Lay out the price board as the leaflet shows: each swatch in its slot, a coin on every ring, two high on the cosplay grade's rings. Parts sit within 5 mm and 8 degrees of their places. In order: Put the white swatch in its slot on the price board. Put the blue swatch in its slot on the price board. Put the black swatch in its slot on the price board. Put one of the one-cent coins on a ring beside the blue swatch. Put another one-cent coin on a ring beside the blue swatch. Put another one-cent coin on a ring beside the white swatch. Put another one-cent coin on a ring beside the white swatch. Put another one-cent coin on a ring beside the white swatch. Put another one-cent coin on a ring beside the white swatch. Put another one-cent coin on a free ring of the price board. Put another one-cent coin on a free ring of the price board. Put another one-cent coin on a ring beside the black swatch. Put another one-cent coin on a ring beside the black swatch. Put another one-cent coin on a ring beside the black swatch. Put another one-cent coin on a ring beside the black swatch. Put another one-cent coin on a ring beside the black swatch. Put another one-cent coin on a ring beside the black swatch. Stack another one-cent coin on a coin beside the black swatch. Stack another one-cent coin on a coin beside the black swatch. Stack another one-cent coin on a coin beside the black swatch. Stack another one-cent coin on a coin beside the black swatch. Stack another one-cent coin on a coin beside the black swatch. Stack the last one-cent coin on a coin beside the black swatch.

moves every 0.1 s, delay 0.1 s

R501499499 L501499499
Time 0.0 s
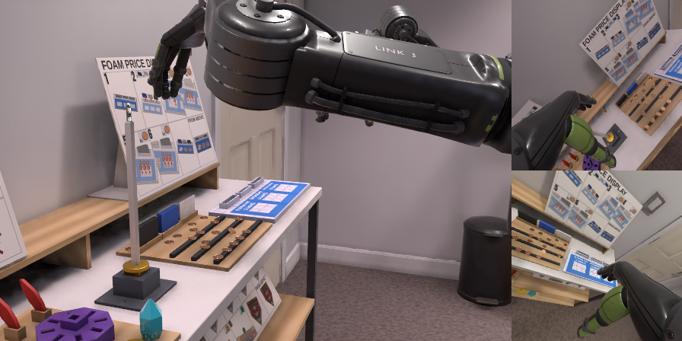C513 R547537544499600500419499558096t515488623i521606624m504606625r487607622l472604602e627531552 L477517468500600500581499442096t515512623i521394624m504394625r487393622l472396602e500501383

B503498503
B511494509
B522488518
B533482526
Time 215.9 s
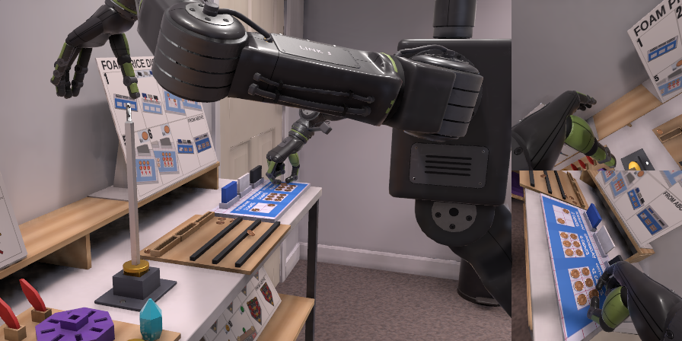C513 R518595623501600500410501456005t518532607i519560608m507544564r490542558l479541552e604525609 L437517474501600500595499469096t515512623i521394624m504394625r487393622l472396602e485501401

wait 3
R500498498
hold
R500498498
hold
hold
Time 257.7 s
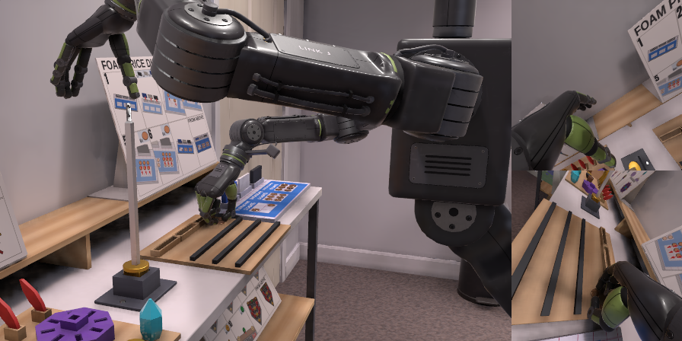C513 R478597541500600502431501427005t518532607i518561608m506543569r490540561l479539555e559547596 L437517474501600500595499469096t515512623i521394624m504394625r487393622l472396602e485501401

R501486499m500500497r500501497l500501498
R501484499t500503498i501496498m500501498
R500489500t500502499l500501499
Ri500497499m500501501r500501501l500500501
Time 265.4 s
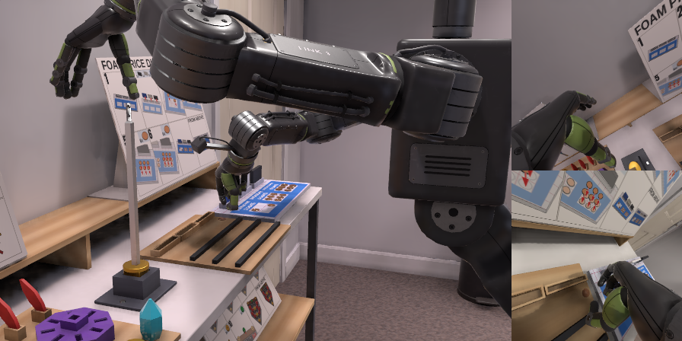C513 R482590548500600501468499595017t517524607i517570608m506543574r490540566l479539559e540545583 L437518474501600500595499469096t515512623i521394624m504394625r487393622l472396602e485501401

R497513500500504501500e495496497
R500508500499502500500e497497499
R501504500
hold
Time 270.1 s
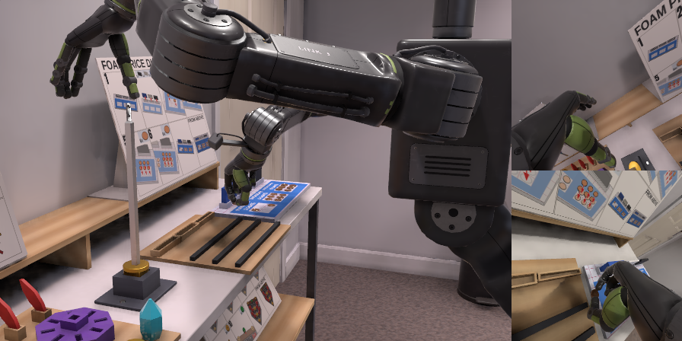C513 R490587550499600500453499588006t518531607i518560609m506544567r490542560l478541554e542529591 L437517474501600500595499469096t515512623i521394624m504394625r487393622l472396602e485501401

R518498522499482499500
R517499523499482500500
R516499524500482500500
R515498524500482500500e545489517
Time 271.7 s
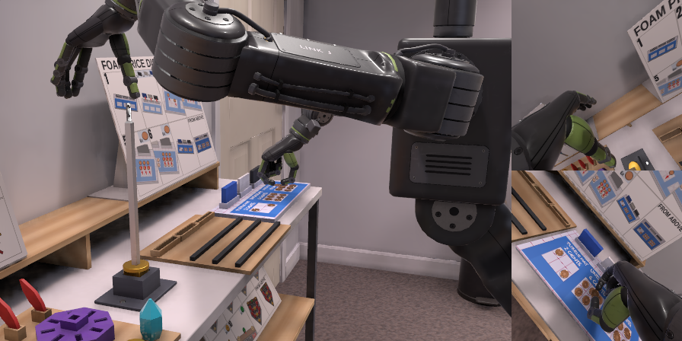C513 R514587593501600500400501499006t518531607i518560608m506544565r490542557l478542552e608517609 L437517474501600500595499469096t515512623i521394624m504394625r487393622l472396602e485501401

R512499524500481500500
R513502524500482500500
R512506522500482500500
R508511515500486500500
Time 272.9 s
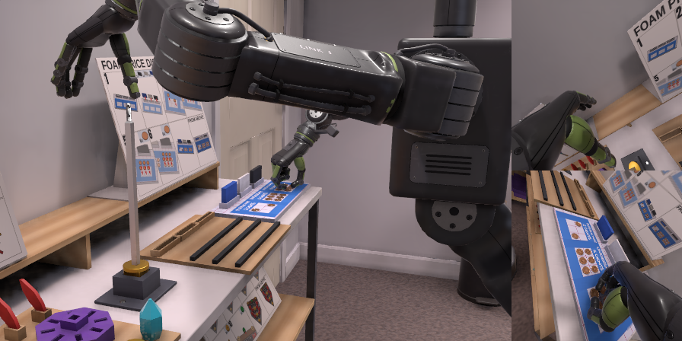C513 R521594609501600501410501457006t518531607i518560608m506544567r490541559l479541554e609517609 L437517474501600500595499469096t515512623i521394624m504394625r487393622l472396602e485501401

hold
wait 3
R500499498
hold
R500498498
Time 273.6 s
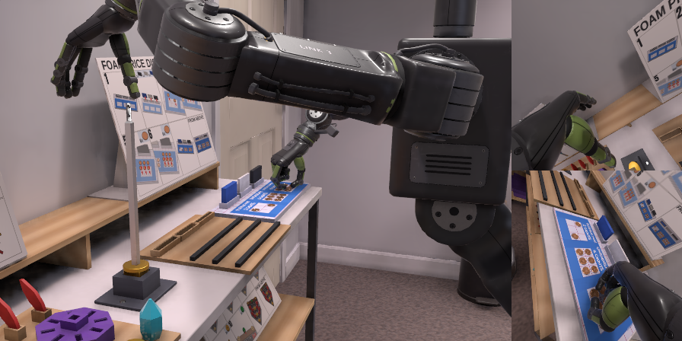C513 R521595609501600501410501457006t517531607i518560608m506544567r490541560l479541554e609517609 L437517474501600500595499469096t515512623i521394624m504394625r487393622l472396602e485501401

hold
hold
R501500499500499501500t500501499i500497499m500500501r500500501
R500502500i500499500r500500501
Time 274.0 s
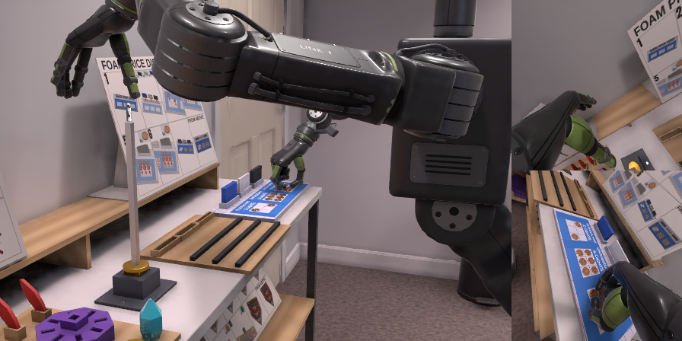C513 R521594609501600501410501457006t517531607i518560608m506544567r490541560l479541554e609517609 L437517474501600500595499469096t515512623i521394624m504394625r487393622l472396602e485501401

Rt500499500i500501500m500500499r500500499
R500499499t500496501i500503500m500500499r500500499
R501494499t500494501i500506500
R501490499t500493501i499509500m500500503r500500502l500500502
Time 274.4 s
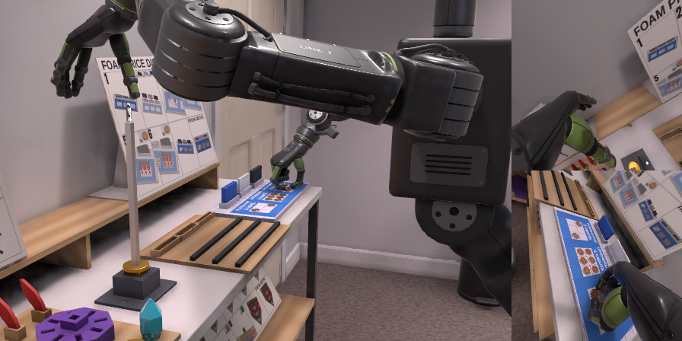C513 R521595609500600501410501456009t517529608i518561608m506544567r490541559l479541554e608517609 L437517474501600500595499469096t515512623i521394624m504394625r487393622l472396602e485501401

R501484499t500496499i499507499m500499505r500498503l500499504
R502477497m500500506r500498503
R508468493m500500504r500499503l500499503
R516463490
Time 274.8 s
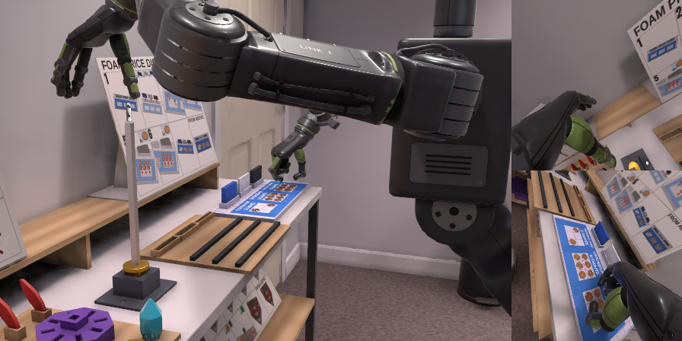C513 R521587609500600501410501456018t517524607i517569608m506544572r490540563l478539558e611516608 L437517474501600500595499469096t515512623i521394624m504394625r487393622l472396602e485501401

R523463486m500500501r500500502e529499490
R527466483m500500501r500500502l501500501e531503487 Le500501500
R529468481
R527469482r500501501
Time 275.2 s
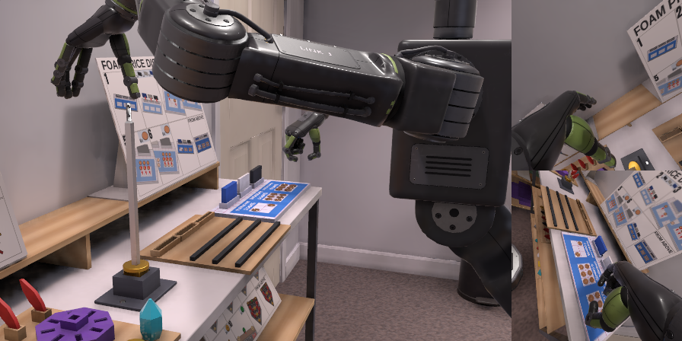C513 R532572603500600501410500457018t517524607i517570608m506544574r490540565l479539559e624516604 L437517474501600500595499469096t515512623i521394624m504394625r487393622l472396602e485501401

R523475485
R516481489
R508490494
hold
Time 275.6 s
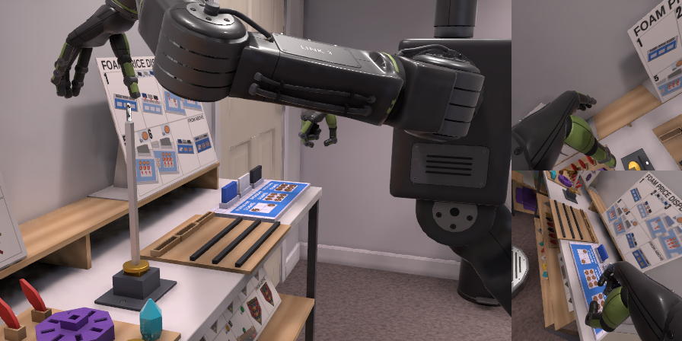C513 R540563598500600501410500457018t517524607i517570608m506544574r490540566l479539560e634517599 L437517474501600500595499469096t515512623i521394624m504394625r487393622l472396602e485501401

R500499499
hold
hold
hold
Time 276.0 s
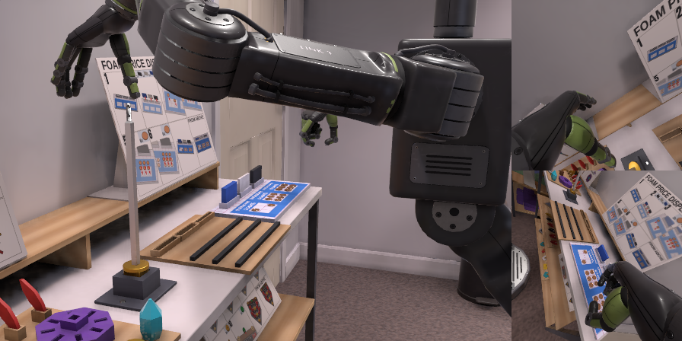C513 R540563598500600501410501456018t517524607i517570608m506544574r490540566l479539560e634517598 L437517474501600500595499469096t515512623i521394624m504394625r487393622l472396602e485501401

hold
hold
hold
hold
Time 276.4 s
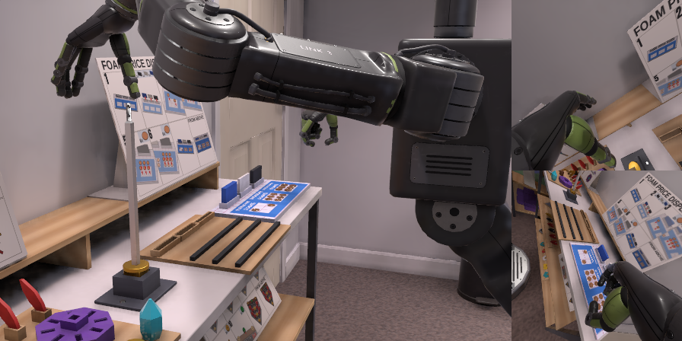C513 R540563598500600501410501456018t517524607i517570608m506544574r490540566l479539560e634517598 L437517474500600500595499469096t515512623i521394624m504394625r487393622l472396602e485501401

hold
hold
hold
hold
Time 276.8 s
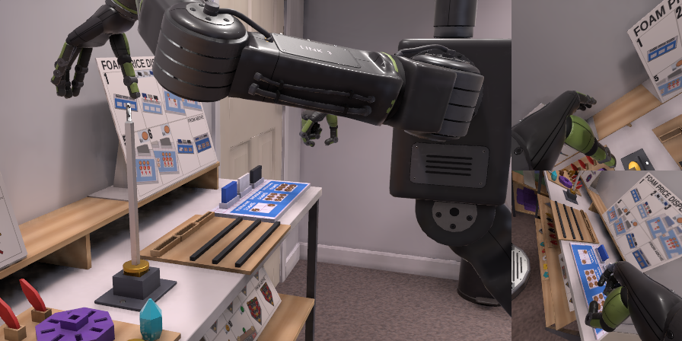C513 R540563598500600501410501456018t517524607i517570608m506544574r490540566l479539560e634517598 L437517474501600500595499469096t515512623i521394624m504394625r487393622l472396602e485501401

done
